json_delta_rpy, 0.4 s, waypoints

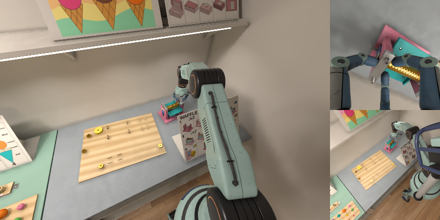R 632 -208 113, 2 0 -100, -8 100 0, 31, tips 0 -24 132, 20 12 132, -20 11 132. Base. Camera 41 178 754, 63 -28 -72, -40 -91 0

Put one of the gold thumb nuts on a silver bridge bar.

{"arm": {"position": {"x": 0.0, "y": 0.0, "z": 10.0}, "rotation": {"roll": 0.0, "pitch": -0.1, "yaw": 0.0}, "thumb": {"thumb_x": 0.0, "thumb_y": -0.1, "thumb_z": 0.1}, "index": {"index_x": 1.2, "index_y": 0.1, "index_z": 0.0}, "middle": {"middle_x": -0.1, "middle_y": 0.2, "middle_z": 0.1}}, "base": {"forward": 0.0, "left": 0.1, "turn_left": 0.0}}
